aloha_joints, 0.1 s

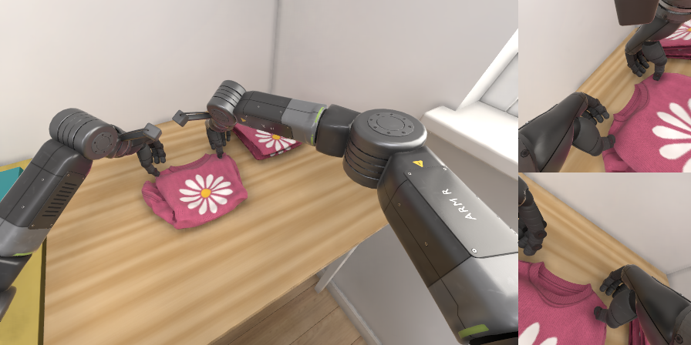R joints 98 8 -95 58 -111 58 -136, 687 3 28, -6 1 -100, 97 22 -6, 30, tips 15 24 124, 21 69 125, 4 69 125, -13 69 121, -28 72 109. L joints 62 30 -38 93 40 -81 33, 627 160 45, 1 -14 -99, -99 11 -3, 31, tips 14 -23 124, 21 -70 125, 4 -70 125, -12 -70 121, -28 -72 110. Torso joints 179. Base. Camera 165 -15 479, 67 -15 -73, -18 -98 3
[1.082, 0.515, -0.665, 1.629, 0.702, -1.414, 0.578, 0.33, 0.014, -0.023, 0.124, 0.021, -0.070, 0.125, 0.004, -0.070, 0.125, -0.012, -0.070, 0.121, -0.028, -0.072, 0.110, 1.713, 0.147, -1.662, 1.004, -1.929, 1.006, -2.367, 0.31, 0.015, 0.024, 0.124, 0.021, 0.069, 0.125, 0.004, 0.069, 0.125, -0.013, 0.069, 0.121, -0.028, 0.072, 0.109, 0.179, 0.000, 0.000, 0.000]

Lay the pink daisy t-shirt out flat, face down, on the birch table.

[1.082, 0.515, -0.665, 1.629, 0.702, -1.414, 0.578, 0.33, 0.015, -0.023, 0.124, 0.021, -0.070, 0.125, 0.004, -0.070, 0.125, -0.012, -0.069, 0.121, -0.028, -0.072, 0.110, 1.707, 0.147, -1.674, 1.014, -1.948, 1.003, -2.350, 0.31, 0.015, 0.025, 0.124, 0.021, 0.069, 0.125, 0.004, 0.069, 0.125, -0.013, 0.069, 0.121, -0.028, 0.071, 0.109, 0.179, 0.000, 0.000, 0.000]
